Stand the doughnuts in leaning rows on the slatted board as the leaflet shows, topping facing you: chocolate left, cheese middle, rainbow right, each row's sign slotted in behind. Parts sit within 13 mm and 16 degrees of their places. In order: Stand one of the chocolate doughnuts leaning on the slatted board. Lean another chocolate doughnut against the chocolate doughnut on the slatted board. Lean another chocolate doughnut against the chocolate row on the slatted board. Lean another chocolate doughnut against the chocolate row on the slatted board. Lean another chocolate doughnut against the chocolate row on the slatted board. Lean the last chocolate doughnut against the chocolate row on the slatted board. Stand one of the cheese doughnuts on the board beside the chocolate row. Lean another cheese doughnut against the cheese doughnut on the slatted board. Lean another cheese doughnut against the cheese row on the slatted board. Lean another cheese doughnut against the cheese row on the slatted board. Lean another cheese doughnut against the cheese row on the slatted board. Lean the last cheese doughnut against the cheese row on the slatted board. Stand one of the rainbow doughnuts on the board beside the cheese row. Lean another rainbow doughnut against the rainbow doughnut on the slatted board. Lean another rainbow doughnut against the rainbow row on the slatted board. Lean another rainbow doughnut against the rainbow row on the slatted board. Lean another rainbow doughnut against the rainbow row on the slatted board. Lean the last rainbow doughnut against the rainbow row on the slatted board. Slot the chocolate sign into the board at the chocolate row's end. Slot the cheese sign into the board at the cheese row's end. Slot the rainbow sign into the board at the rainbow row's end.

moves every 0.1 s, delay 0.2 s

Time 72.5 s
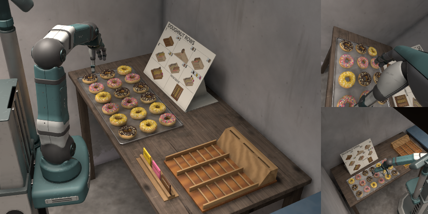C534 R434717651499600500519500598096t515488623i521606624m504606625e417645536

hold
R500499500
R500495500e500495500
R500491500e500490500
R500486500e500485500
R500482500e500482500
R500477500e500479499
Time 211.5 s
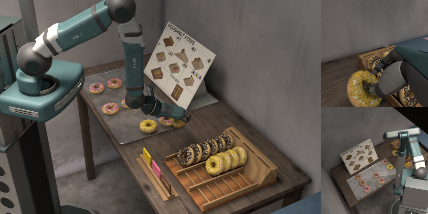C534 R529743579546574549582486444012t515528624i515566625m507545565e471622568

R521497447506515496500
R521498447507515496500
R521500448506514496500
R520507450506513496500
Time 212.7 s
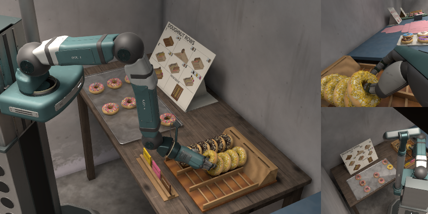C534 R549755534573557538551492414011t515528624i515565625m507545565e477644542

hold
R499502498502501501500
R499505498505502501500
R499507498506503501500
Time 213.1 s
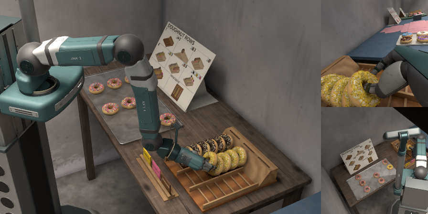C534 R549756534573557538550493414011t515528624i515565625m507545565e477644542

R498508498506503501500
R498511498505503501500
R498514499503502501500
R498516499
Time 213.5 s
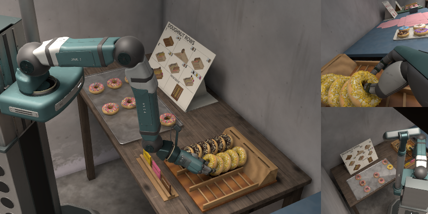C534 R548760533574555540547501412011t515529624i515565625m507545565e478647541

R498515499
R499509499
hold
hold
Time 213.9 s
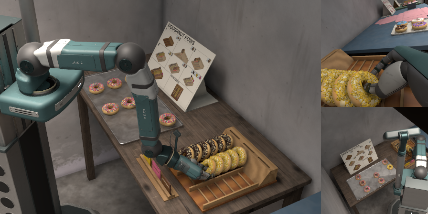C534 R548765533574555540546502411011t515529624i515565625m507545565e478652541

Rt500505499i501495499
Rt500502500i500498500
Rt500499500i500501500
Rt500497500i500503500
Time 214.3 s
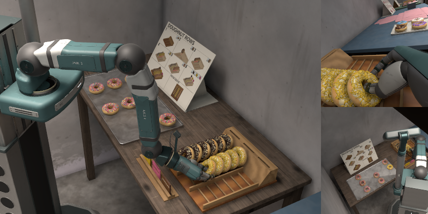C534 R548765533574555539546502411012t515528624i515565625m507545565e478652541

Rt500495500i500504500
Rt500496500
Rm500500501
Ri500501500m500499504
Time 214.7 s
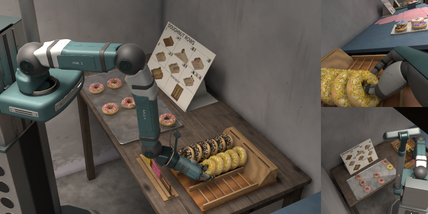C534 R548765533574555540546502411018t515524624i515569625m507545565e478652541

R499499499t500499500i500501500m500500506
R492493496501501500500i500501500m500500506
R485486495500502501500t500499500i500501500m500500505
R480474501498499502500
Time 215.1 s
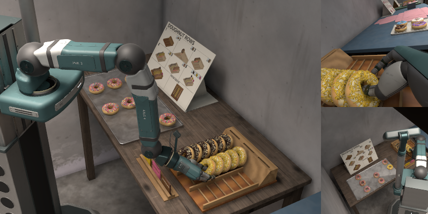C534 R547764532574555539546502411019t515523624i515571625m507544570e478650540

R479467510495496503500
R480470522492492505500m500500501
R482480532489488507500
R483489537488486508500
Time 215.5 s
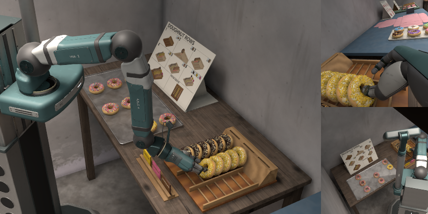C534 R537752537568562539552497414020t515523624i515571625m507544573e475636542

R483494537489486508500
R483497537489486507500
R483498537489485506500
R484499536489485506500
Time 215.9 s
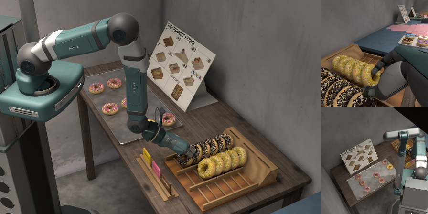C534 R530750550554574540566491426020t515523624i515571625m507544574e473628549

R484499536490485506500
R484499535490484506500
R484499535490484505500
R485499534490484505500
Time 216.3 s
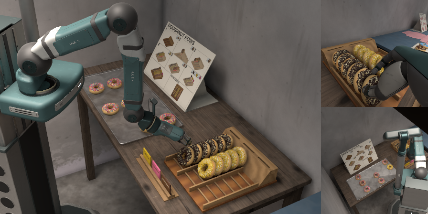C534 R522750565537585537583487446020t515523624i515571625m507544574e471623558

R485499534490484504500
R485499533490484504500
R485499533490483504500
R484499533491483503500
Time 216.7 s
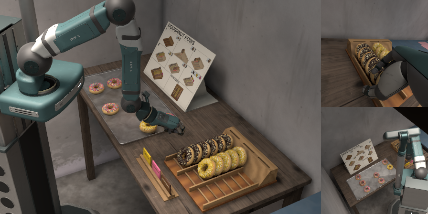C534 R516750577526591532593485466020t515523624i515571625m507544574e469619566

R484499533491483503500
R485499532491483503500
R485499532491483503500
R485500532492483502500
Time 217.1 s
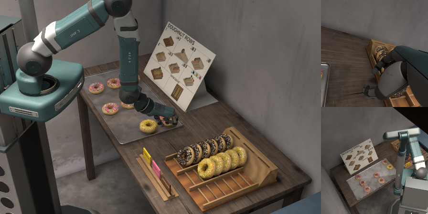C534 R508750590514597522599487495020t515523624i515571625m507544574e466616574

R485500532492483502500
R485500531492483502500
R485501530492483501500
R485503530492483501500
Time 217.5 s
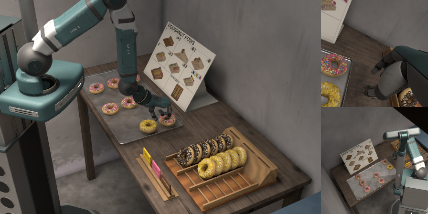C534 R503750601508599514598490517020t515523624i515571625m507544574e462613583

R485505528492484501500
R488507524494487501500
R491509518496490500500
R495506511498494500500
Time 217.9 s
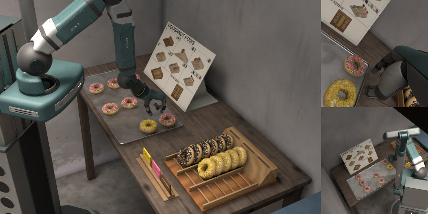C534 R497752611505600504592494539020t515523624i515571625m507544574e459614590

hold
hold
hold
R499511500
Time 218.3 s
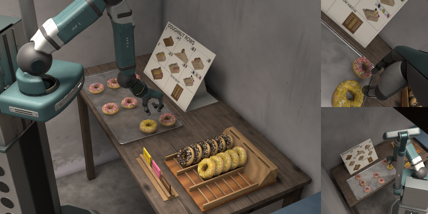C534 R496753614505600502590495544020t515523624i515571625m507544574e459615592

R499523501
R499532501
R499534500
R499529500
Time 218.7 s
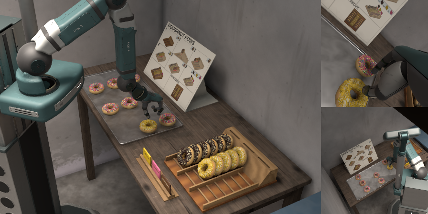C534 R495763614505600502590495544020t515523624i515571625m507544574e463622594

R500522500
R500512500
hold
hold
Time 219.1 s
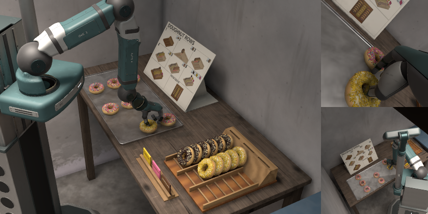C534 R495771614505600502590495544020t515523624i515571625m507544574e467632596

hold
Rt500504500i500495500
hold
Ri500495500
Rt500500501i500494500
